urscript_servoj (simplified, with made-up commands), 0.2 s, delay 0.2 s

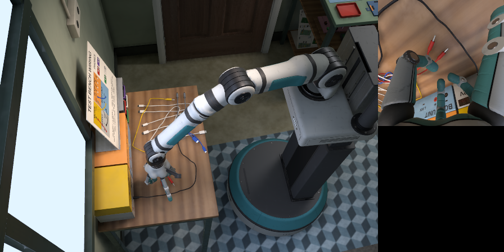R joints -14 74 63 0 43 12, 699 159 852, 0 0 -100, 100 2 0, 29, tips 0 -22 132, 113 -36 129, 13 18 133, -13 18 133, -110 -36 132. Torso joints 849. Base. Camera 628 781 2360, -5 -49 -87, -99 11 0
servoj([-0.2416, 1.2976, 1.0920, 0.0038, 0.7474, 0.2163])
rq_move(209)
set_thumb([0.000, -0.022, 0.132])
set_index([0.113, -0.036, 0.129])
set_middle([0.013, 0.018, 0.133])
set_ring([-0.013, 0.018, 0.133])
set_little([-0.110, -0.036, 0.132])
set_torso([0.849])
set_base([0.000, 0.000, 0.0000])

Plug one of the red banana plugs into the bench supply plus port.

servoj([-0.2510, 1.3776, 1.0187, 0.0121, 0.7377, 0.3596])
rq_move(208)
set_middle([0.013, 0.019, 0.133])
set_ring([-0.013, 0.019, 0.133])
set_little([-0.114, -0.037, 0.128])
set_base([0.000, 0.000, -0.0002])
